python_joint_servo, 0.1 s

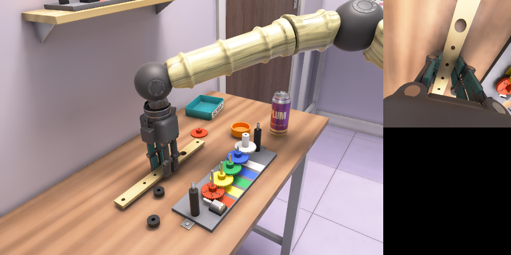R joints 114 11 68 80 -63 -79 -38, 806 107 27, 0 0 -100, -99 -15 0, 31. Torso joints 399. Camera 294 456 488, 65 -57 -50, -69 -72 -6
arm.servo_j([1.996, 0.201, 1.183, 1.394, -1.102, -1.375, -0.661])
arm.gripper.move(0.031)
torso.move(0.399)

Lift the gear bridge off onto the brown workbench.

arm.servo_j([1.990, 0.202, 1.174, 1.402, -1.107, -1.359, -0.658])
arm.gripper.move(0.000)
